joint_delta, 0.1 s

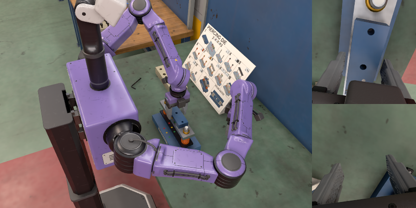R joints 84 36 97 91 -57 -115 -34, 541 -139 153, 0 0 -100, -81 -59 0, 72. L joints 121 22 62 121 -50 -75 21, 357 24 150, 0 -1 -100, -100 -3 0, 62. Torso joints 812. Base. Camera -37 -735 1077, 26 65 -71, 93 -37 -1

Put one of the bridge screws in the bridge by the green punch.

R500499500500499501500500 L539546517502564450498500 T501 B500500500
